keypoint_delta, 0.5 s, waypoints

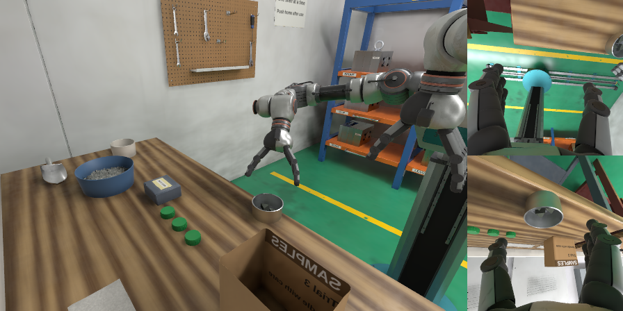R 123 366 655, -19 77 -61, 95 0 -30, 126, tips 0 -75 145, 23 74 147, 0 74 147, -23 74 147. L 360 219 437, 0 100 0, -68 0 73, 126, tips 0 76 145, 23 -74 147, 0 -74 147, -23 -74 147. Base. Camera 481, 0 42 91, 100 -1 0

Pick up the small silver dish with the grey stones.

R490558474525501491483499507t500514500i500485500m500485500r500485500 L500500500
